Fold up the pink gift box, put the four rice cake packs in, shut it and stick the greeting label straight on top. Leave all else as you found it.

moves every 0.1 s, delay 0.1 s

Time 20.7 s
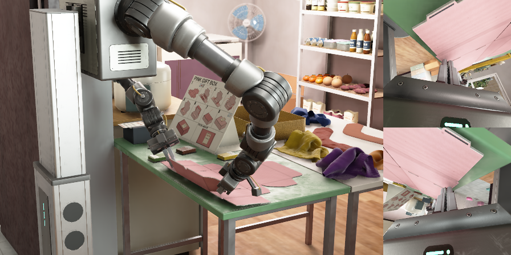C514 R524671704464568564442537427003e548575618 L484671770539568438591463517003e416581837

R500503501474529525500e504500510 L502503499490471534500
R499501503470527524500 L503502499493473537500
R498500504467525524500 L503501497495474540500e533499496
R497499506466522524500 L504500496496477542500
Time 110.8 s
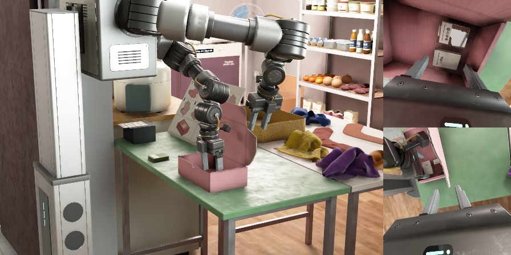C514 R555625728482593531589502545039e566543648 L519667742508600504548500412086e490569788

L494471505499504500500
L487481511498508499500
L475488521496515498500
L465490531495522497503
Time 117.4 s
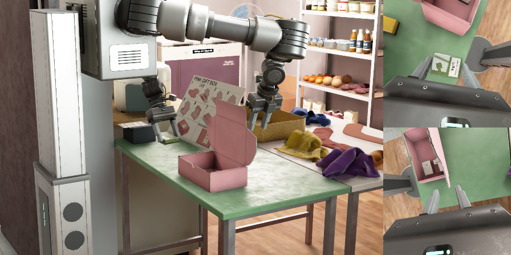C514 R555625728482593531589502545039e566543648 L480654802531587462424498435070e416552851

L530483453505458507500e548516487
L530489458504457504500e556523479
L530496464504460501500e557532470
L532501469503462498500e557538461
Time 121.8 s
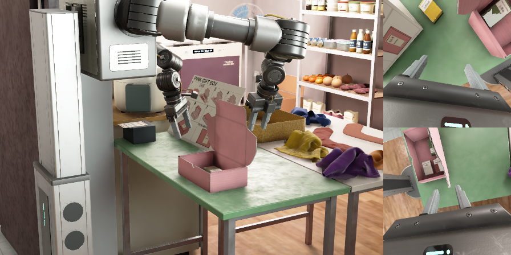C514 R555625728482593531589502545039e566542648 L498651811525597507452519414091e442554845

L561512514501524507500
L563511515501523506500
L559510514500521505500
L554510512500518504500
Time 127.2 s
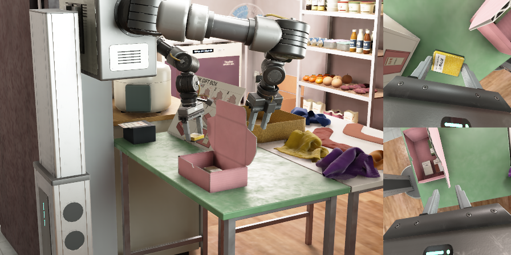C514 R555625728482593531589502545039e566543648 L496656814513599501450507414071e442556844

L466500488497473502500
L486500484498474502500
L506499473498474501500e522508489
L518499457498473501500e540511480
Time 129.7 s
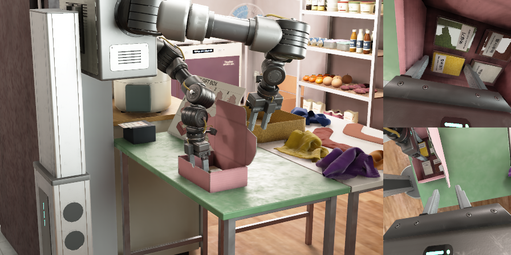C514 R555625728482593531589502545039e565543648 L507677763507600504548500412086e477575806

L500499500
L500492500
L500484500
L500474500
L499468500
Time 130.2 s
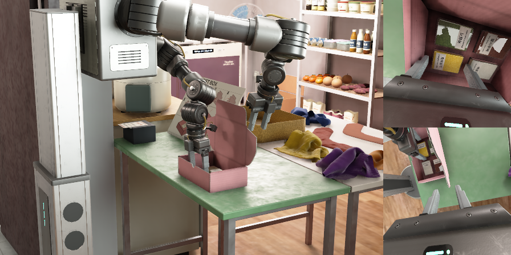C514 R555625728482593531589502545039e566543648 L507672763508600504548500412086e477573808

L500463500
L499463501501501500497
L497462505501504498500
L493461512501509495500e501467520
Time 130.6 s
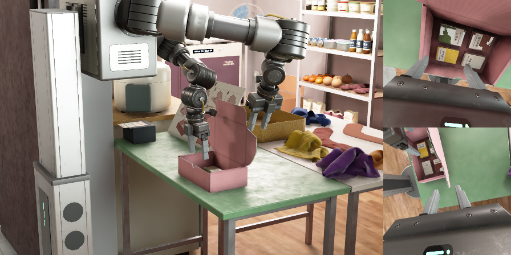C514 R555625728482593531589502545039e565543648 L507655764509599505546500411083e480562813

L486459525503519491493
L480458536505529488484
L477460541507535486500
L478464541509538486493
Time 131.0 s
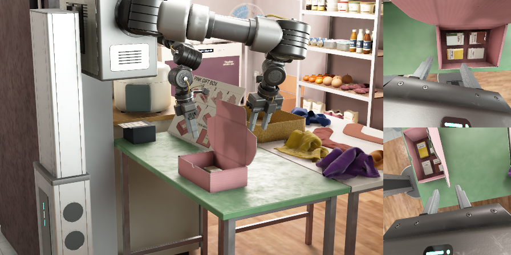C514 R555625728482593531589502545039e566543648 L501640774524597504517500402067e475551825

L484474532508537489500
L494481523507536494491
L509487521504536499500
L524490523500538503492e469483517
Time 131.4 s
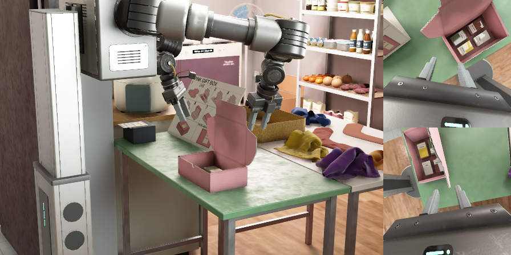C514 R555625728482593531589502545039e565543648 L497629788537593495460511409051e448543845

L535492526496539505500
L540492528494538506497
L534494523494530505500
L525495515494521503500
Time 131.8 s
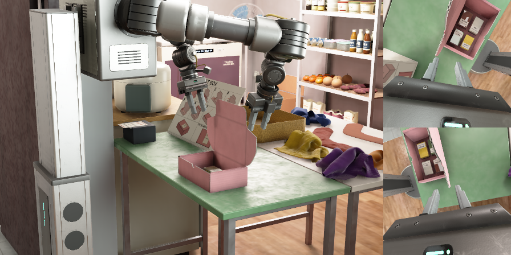C514 R555625728482593531589502545039e566543648 L511626799521594474420502440040e448537847

L513497508496512501500
hold
L499500500
hold
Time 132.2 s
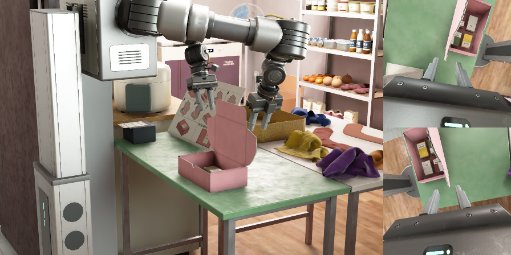C514 R555625728482593531589502545039e566543648 L515625801517593468414499449040e451536846

hold
hold
hold
L500500499
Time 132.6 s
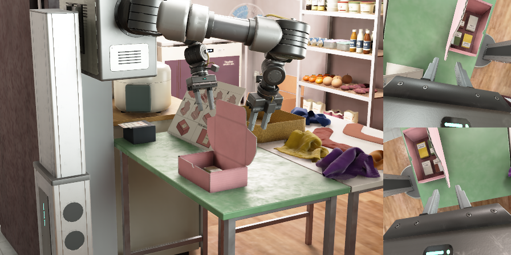C514 R555625728482593531589502545039e566543648 L515625801518593468414499449040e450536846

hold
hold
hold
R499507502500499500497 L502506498500500500497
R499514505 L503513496500501501500
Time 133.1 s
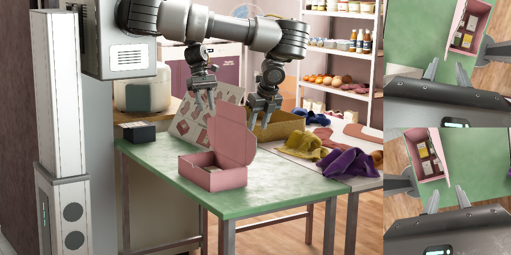C514 R555625728482593531589502545039e566543648 L515625801518593468414499449040e451536845

R498522509500498500500 L505522493500502501494
R498525511500498500494 L507526493500502501493
R497524509500498501500 L507524493500502500500
R498517507500499500500 L505517495500501500500
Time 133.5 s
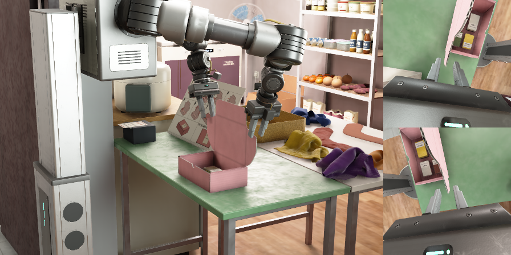C514 R554633731481593530588502547030e564548653 L517633798516593468413498451030e455541842

R498509504 L503508497
R499503501
hold
R500500500500500500470 L500500500500500500470
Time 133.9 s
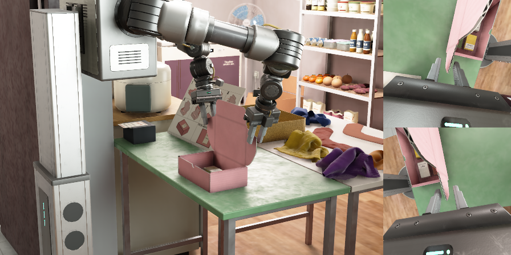C514 R553638733481593530588503548030e563550655 L519638797515593468412498452030e457544841

L500500500
hold
hold
hold
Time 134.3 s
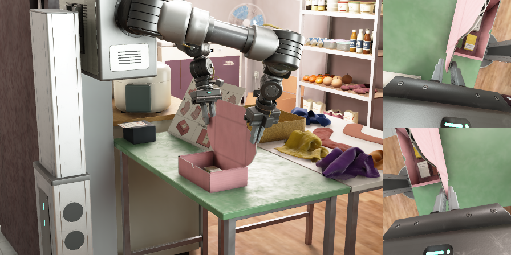C514 R553638733481593530588503548003e563551656 L519638797515593468412497452010e457544841

hold
hold
hold
hold
R499499499500503500500e501497498 L498500498500494500500
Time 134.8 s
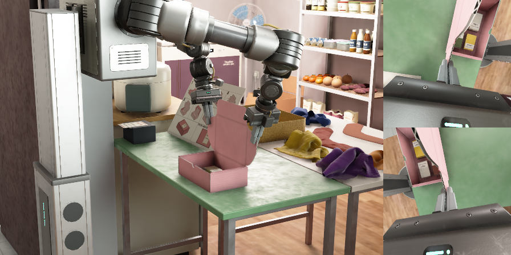C514 R553638733480593530588503548002e563551656 L518638797515593468412498452002e457544841

R497499498500507500500 L496499497500486501500
R495499498499513500500 L493499494500478502500
R493499497499517500500 L491499492500471502500
R492499497499519501500 L490499489500464502500
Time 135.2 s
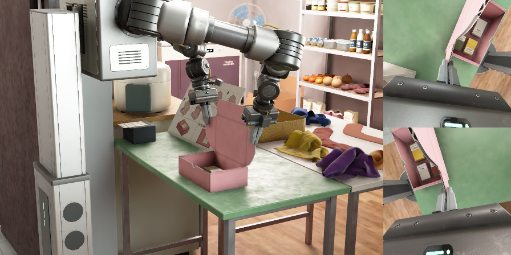C514 R552638733484594532593503536002e563551654 L517638796521594472426497433002e454545842

R491499497499520501500 L491499487501460501500e497509499
R492499498499521501500 L493500485501457501500e508507494
R492499499499522500500 L495500484501455502500
R492500500499522500500 L498500483501455502500
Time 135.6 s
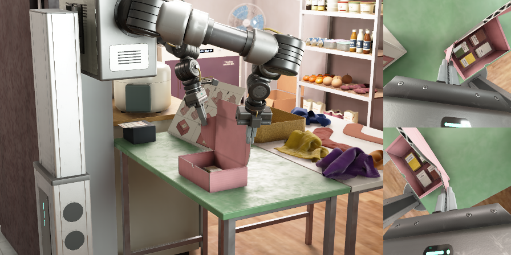C514 R549638732494594534600504507002e563553650 L513637790532594490476498403002e453549842

R492500501499522500500 L500500483501455502500
R492500501499521500500 L503500483501455502500
R493499501499520500500 L505500484501456502500e553491457
R493499502499519500500 L507500485501458501500e553478454
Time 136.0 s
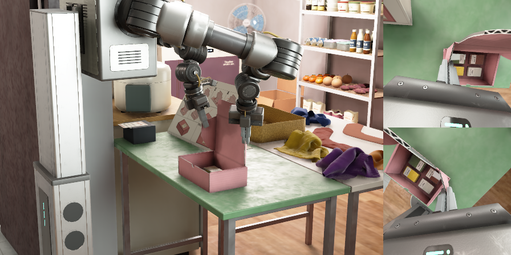C514 R546638732505594533597504476002e562556652 L514637784529595513541500409002e469552830

R494499503498519499500 L507500488501461500500e546474454
R494499504498518499500 L508501490501464500500e539472455
R494500504499517500500 L509501493501466501500e533474456
R495500503499513500500 L508500495501472501500e523481466
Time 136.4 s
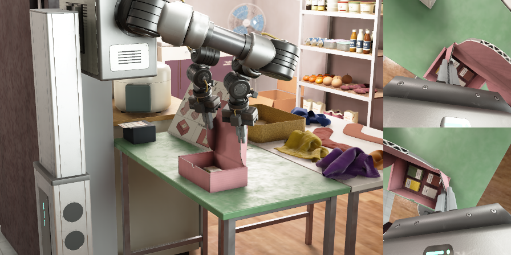C514 R543637733515595529585503448002e560558660 L518637779514595528587502450002e491539807

R497500503499509500500 L506500497501481501500e515486475
R496499504498512500500e499490522 L501500500500497500500
R495499506498518500500e499480534 L496500503500513499500
R493500509497527500500e495472550 L491500506499527499500
